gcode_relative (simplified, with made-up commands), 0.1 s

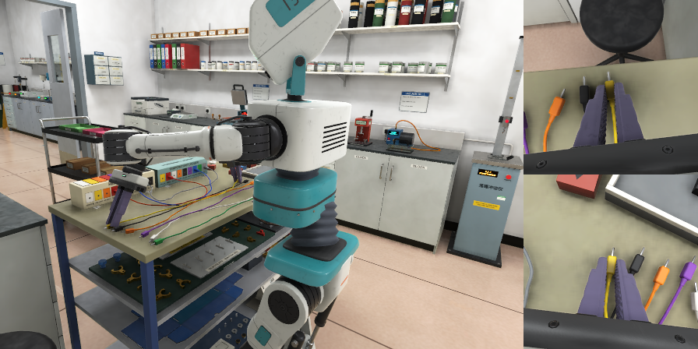R 511 -305 16, 16 -47 -86, -95 -32 0, 12. L 520 328 16, -3 50 -87, 100 6 0, 12. Base. Camera -395 849 471, 53 -80 -28, -82 -56 4

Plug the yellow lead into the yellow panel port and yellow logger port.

T1 G91 G1 X0.0 Y0.0 Z0.0 A0.0 B0.0 C0.0 S0.0
T2 G91 G1 X0.0 Y0.0 Z0.0 A0.0 B0.0 C0.0 S0.0
